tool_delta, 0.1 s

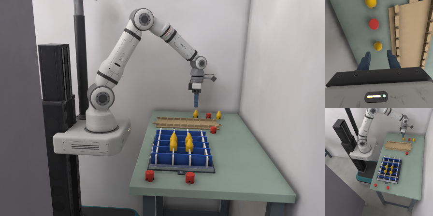R 192 378 1445, 0 100 0, -15 0 -99, 44. Camera 458, 1 27 96, 100 -2 0

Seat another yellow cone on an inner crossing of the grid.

R500500507500500500500
